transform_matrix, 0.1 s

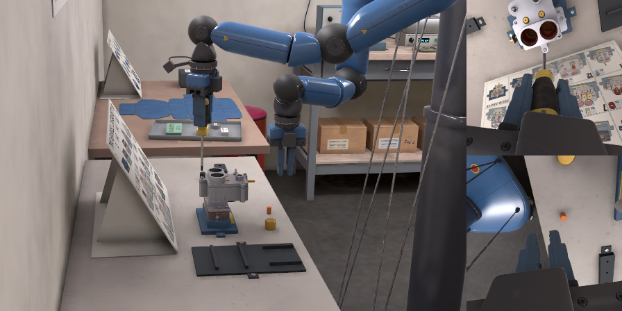R 388 -72 132, 0 -1 -100, 94 -33 0, 14. L 609 -117 280, 0 0 -100, 75 66 0, 29. Base. Camera 1352 1521 746, -43 -85 -30, -89 45 2
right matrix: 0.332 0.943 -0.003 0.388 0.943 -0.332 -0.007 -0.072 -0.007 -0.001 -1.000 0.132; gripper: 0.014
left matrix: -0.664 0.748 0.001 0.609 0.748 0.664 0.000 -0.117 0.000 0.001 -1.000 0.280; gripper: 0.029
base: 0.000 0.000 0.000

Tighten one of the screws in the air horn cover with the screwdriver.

left matrix: -0.667 0.745 0.001 0.609 0.745 0.667 0.000 -0.116 0.000 0.001 -1.000 0.271; gripper: 0.000
